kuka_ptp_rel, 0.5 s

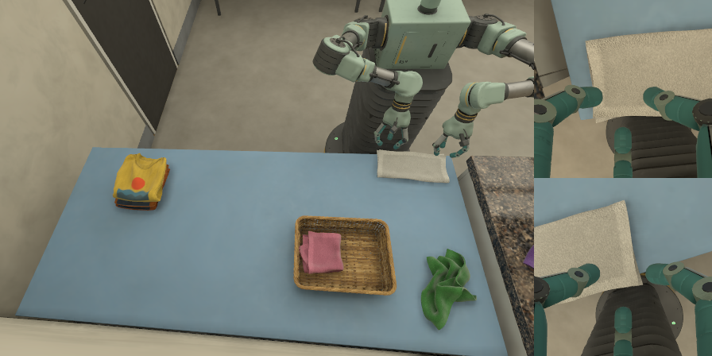R joints 115 29 -113 128 -119 84 33, 435 -106 911, 27 0 -96, -73 -65 -20, 49, tips 0 -33 147, 28 16 147, -28 17 147. L joints 104 28 -101 115 -121 96 -10, 471 89 913, 20 -1 -98, 37 -93 9, 44, tips 0 30 147, 26 -15 147, -26 -15 147. Torso joints 280. Base. Camera 1139 -461 1835, -49 -10 -87, -8 99 -7

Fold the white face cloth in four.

R: PTP_REL {A1 -1.55, A2 2.44, A3 1.87, A4 2.94, A5 -3.70, A6 2.90, A7 15.36}
R: GRIP(49.4)
L: PTP_REL {A1 0.04, A2 -5.72, A3 -0.43, A4 -8.43, A5 4.13, A6 0.12, A7 -9.83}
